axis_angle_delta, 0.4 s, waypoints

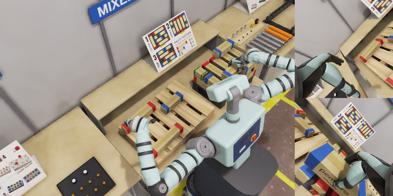R 345 -425 364, 0 0 -100, 100 -2 0, 50, tips 11 9 105, 18 72 106, 4 73 106. L 397 398 496, 0 0 -100, -100 0 0, 81, tips 13 10 103, 18 -89 104, 3 -90 105. Base. Camera -234 722 1674, 50 -35 -80, -67 -74 -9

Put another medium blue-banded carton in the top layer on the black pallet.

right position: -0.1 0.1 -2.2; rotation: 0.43 -0.09 -0.90 1.1; gripper: 3.5; thumb: 0.4 4.2 -1.5; index: -0.1 -2.9 -0.6; middle: 0.0 -1.7 -0.4
left position: 0.0 0.0 0.0
base: 0.0 0.0 0.0
